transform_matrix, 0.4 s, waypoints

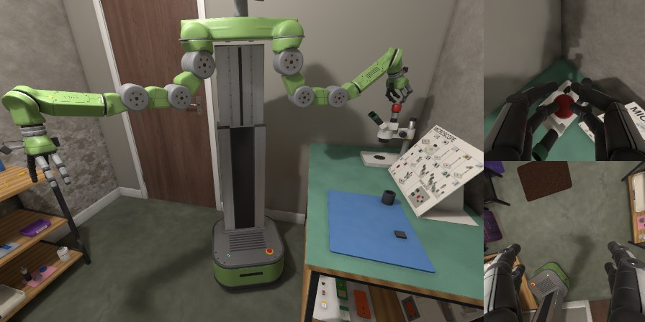R 432 -696 997, 15 2 -99, -58 -81 -10, 126, tips 18 -74 147, 18 74 147, -18 74 147, -18 -74 147. L 23 839 1123, -22 55 -81, 92 39 1, 17, tips 19 16 146, 18 -17 147, -18 -16 146, -18 16 147. Base. Camera 1150 -123 1348, -90 9 -42, 11 99 -3
right matrix: 0.803 -0.578 0.146 0.432 -0.587 -0.809 0.023 -0.696 0.105 -0.105 -0.989 0.997; gripper: 0.126; thumb: 0.018 -0.074 0.147; index: 0.018 0.074 0.147; middle: -0.018 0.074 0.147; ring: -0.018 -0.074 0.147
left matrix: -0.320 0.922 -0.217 0.023 0.742 0.386 0.548 0.839 0.589 0.014 -0.808 1.123; gripper: 0.017; thumb: 0.019 0.016 0.146; index: 0.018 -0.017 0.147; middle: -0.018 -0.016 0.146; ring: -0.018 0.016 0.147
base: 0.000 0.000 0.000

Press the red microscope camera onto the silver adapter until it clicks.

right matrix: 0.803 -0.578 0.147 0.431 -0.587 -0.809 0.023 -0.696 0.106 -0.105 -0.989 0.997
left matrix: -0.315 0.925 -0.213 0.023 0.748 0.380 0.544 0.839 0.584 0.012 -0.811 1.109; middle: -0.018 -0.016 0.147
base: 0.000 0.000 -0.001
